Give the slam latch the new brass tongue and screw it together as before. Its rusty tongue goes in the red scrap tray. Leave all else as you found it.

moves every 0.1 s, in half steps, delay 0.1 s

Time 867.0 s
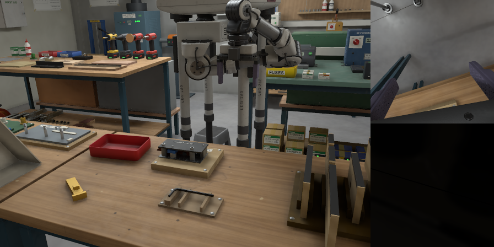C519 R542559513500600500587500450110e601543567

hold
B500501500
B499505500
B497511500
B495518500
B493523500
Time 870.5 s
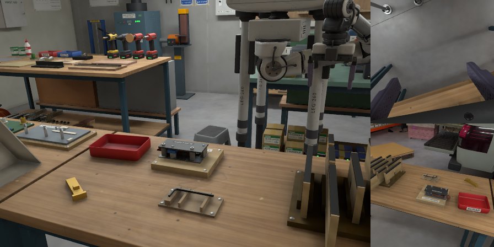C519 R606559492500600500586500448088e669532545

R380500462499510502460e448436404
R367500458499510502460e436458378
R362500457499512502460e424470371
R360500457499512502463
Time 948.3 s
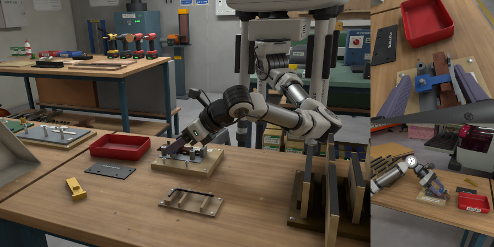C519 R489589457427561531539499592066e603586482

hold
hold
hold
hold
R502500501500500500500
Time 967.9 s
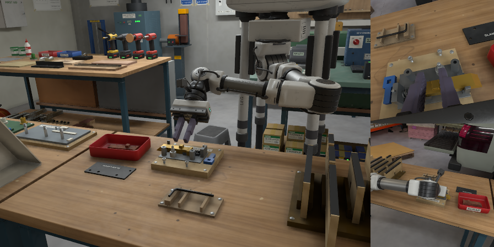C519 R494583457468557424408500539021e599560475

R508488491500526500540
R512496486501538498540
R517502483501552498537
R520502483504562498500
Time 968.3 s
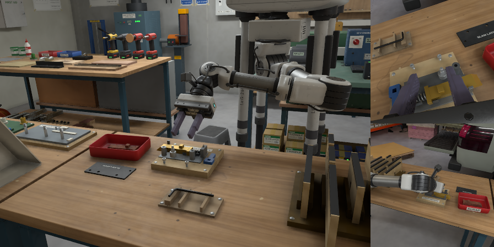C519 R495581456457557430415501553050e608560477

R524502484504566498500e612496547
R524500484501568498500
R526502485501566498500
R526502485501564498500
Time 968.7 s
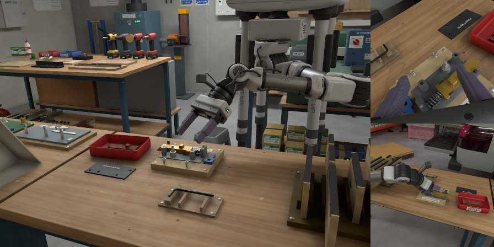C519 R500581453433559456445501584072e628560486

R526500485501562498500e525512517
R526500485501562498500e502542504
R529502488503566497500e480560493
R530502489500568497500
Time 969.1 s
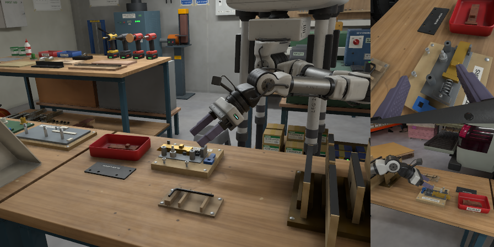C519 R506581449420560492490500599072e633564489

R529502494500564500500
R527508494500554500500
R520516496498540499500
R512524495498526499500
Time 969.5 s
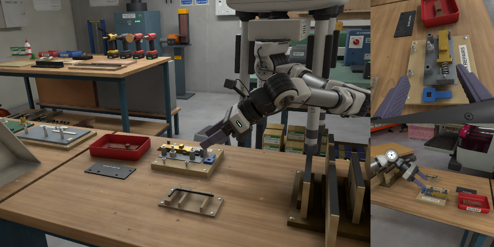C519 R511582448423560521527500596072e627569486

R507522498498514499500
hold
hold
hold
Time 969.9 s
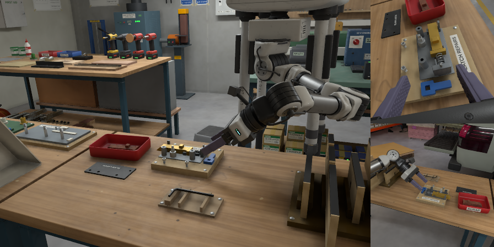C519 R513585447427561530539500592072e624571485

R500510500501500498500
R500522500
R499536502
R500538500
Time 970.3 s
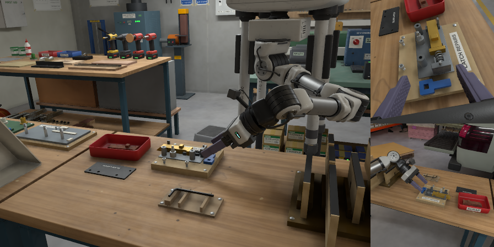C519 R513589447427561531539500592072e624573485

R500528500
R500514500
R500504500
hold
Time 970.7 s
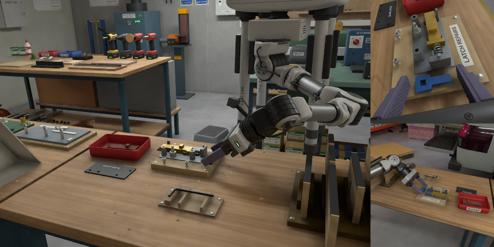C519 R513593447427561531539500592072e624575486

R500500500498500499473
R500500500
R500500500500500500500
hold
hold
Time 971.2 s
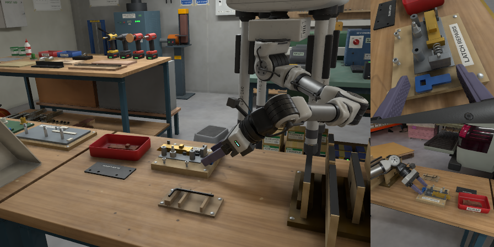C519 R513593447427562530539500592072e624575486

hold
hold
hold
hold
R500500500500500500490
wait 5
R500488500
R500474500
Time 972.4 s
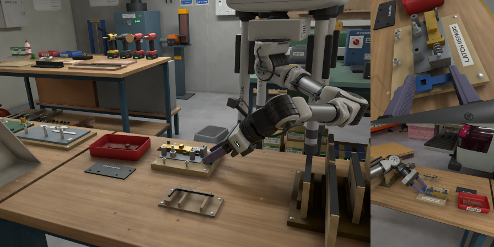C519 R513592447427561531539500592053e624575486

R500454500
R497442500
R488448505
R472464510
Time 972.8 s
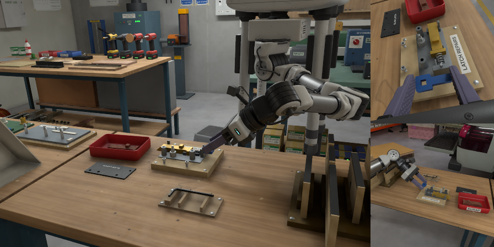C519 R513584447427562530539500592053e624571485

R446484522
R423494531
R411500539
R412502537
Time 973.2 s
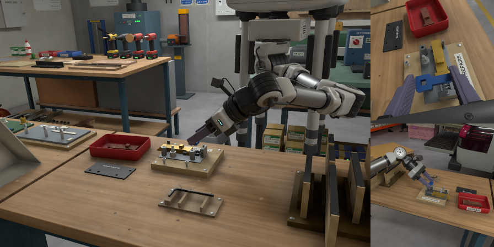C519 R499580453428562531539500592053e616567481

R433506529
R456512517
R481514507
R495512503
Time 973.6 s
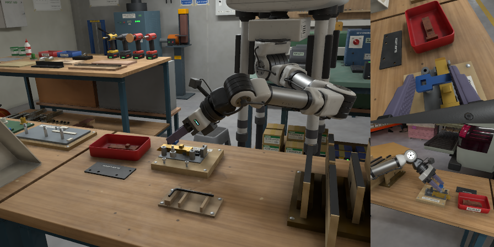C519 R488582457427561531539500592053e610567478

hold
hold
R500500500
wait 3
R500502500
R500506500
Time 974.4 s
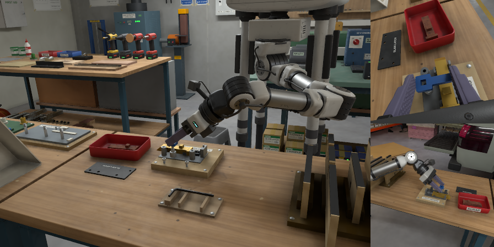C519 R489583457427561531539500592053e610568479

R500510500
R500512500
R500512500
R500512500
